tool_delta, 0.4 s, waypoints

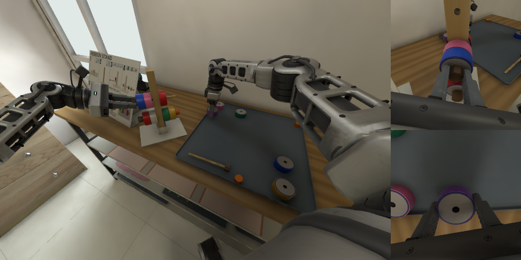R 87 370 556, -2 100 -1, -28 -1 -96, 56. L -230 243 423, 84 34 41, 34 24 -91, 22. Base. Head -23 42. Camera 415, 0 67 74, 100 0 0

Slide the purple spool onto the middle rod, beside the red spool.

R483515471483479500491 L500500500500500500478 B500500500
